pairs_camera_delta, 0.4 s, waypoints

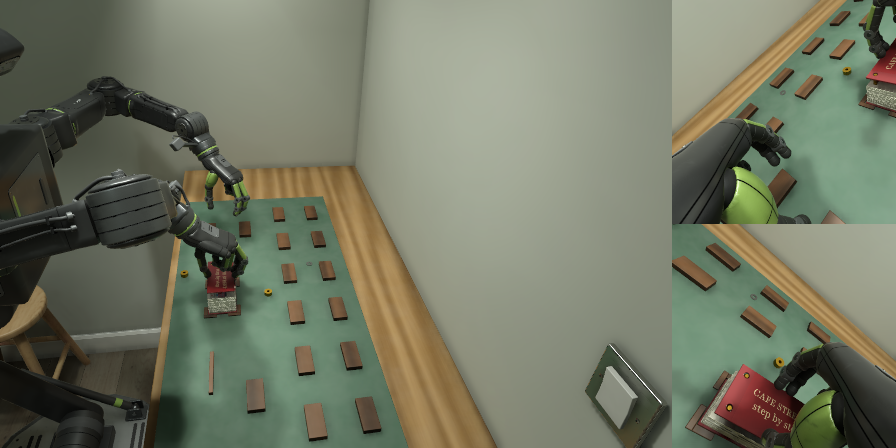R -254 104 1076, -5 84 54, 98 -6 18, 41, tips 14 19 124, 24 74 125, 6 76 125, -11 42 56, -22 42 51. L -294 -43 1278, -11 93 35, -96 -19 20, 60, tips 15 -9 124, 24 -84 125, 6 -84 125, -10 -40 66, -22 -39 60. Base. Camera 1587, 6 -84 -53

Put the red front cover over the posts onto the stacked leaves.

R: position x=-1 y=+7 z=+3 grip=-15 thumb thumb_x=+2 thumb_y=+14 thumb_z=-3 index index_x=+0 index_y=-5 index_z=-1 middle middle_x=+0 middle_y=-6 middle_z=-2 ring ring_x=+0 ring_y=+0 ring_z=+0 little little_x=+0 little_y=+0 little_z=+0 | L: position x=+0 y=+0 z=+0 grip=+1 thumb thumb_x=+0 thumb_y=+0 thumb_z=+0 index index_x=+0 index_y=+0 index_z=+0 middle middle_x=+0 middle_y=+0 middle_z=+0 ring ring_x=+0 ring_y=+0 ring_z=+0 little little_x=+0 little_y=+0 little_z=+0 | base forward=+0 left=+0 turn_left=+0.0
